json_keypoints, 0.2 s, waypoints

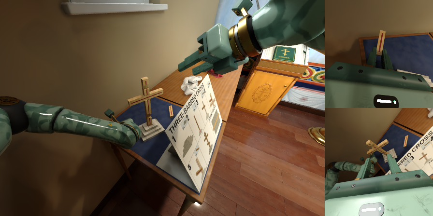R 495 -61 390, 51 58 -63, 44 -81 -39, 46. L 544 244 82, 65 54 -53, 63 -78 -3, 15. Base. Camera 174 3 524, 75 3 -66, 4 -100 0
{"right": {"points": [433.9, -130.1, 466.4, 480.7, -33.7, 403.0, 509.8, -87.4, 377.5]}, "left": {"points": [466.3, 178.7, 145.1, 555.4, 230.2, 81.0, 533.4, 257.5, 82.0]}, "base": [0.0, 0.0, 0.000]}

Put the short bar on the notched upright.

{"right": {"points": [433.9, -130.0, 466.5, 480.7, -33.7, 403.1, 509.8, -87.4, 377.5]}, "left": {"points": [456.7, 180.6, 154.0, 551.9, 233.1, 102.2, 540.5, 250.8, 103.6]}, "base": [0.0, 0.1, 0.000]}
